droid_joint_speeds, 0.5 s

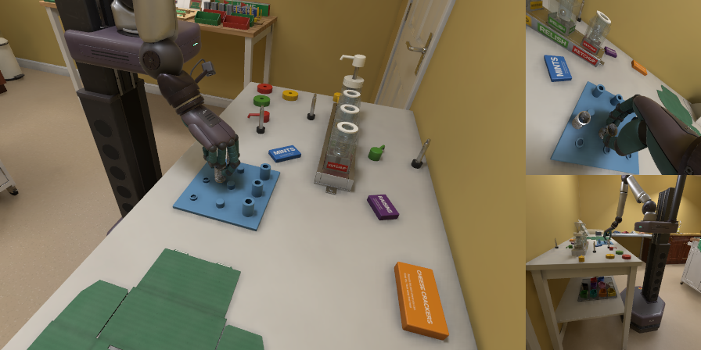R joints 46 42 -4 125 -54 -30 21, 376 -253 908, 0 0 -100, 98 -21 0, 18, tips 15 29 125, 24 62 126, 7 64 126, -10 40 65, -21 39 59. Torso joints 781. Base. Camera 582 -708 1289, -18 76 -63, 96 28 7

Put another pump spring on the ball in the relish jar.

[-0.02, -0.27, 0.13, 0.05, -0.15, 0.22, 0.26, 0.97, -0.002, -0.005, 0.001, 0.000, 0.003, -0.002, 0.000, 0.000, 0.000, 0.000, 0.000, -0.005, 0.001, 0.002, -0.007, 0.000, 0.000, 0.000, 0.000]
